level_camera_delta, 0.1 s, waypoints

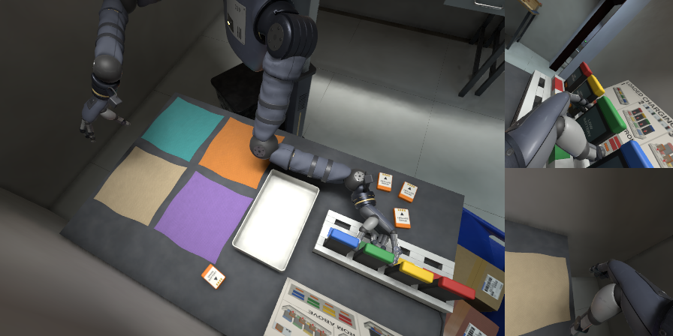R -513 691 531, 0 100 0, -88 0 -48, 96, tips 15 -12 123, 21 106 124, 4 106 125, -13 107 122, -28 104 102. L 282 776 144, -44 11 -89, -90 0 44, 76, tips 15 -1 125, 23 -92 126, 7 -92 126, -10 -41 64, -22 -40 58. Base. Camera 891, -5 88 48, 100 6 0

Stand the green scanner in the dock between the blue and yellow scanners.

R500500500 L518493535499500500501t500499500i500500500m499499499r500501502l500500501 B500500501
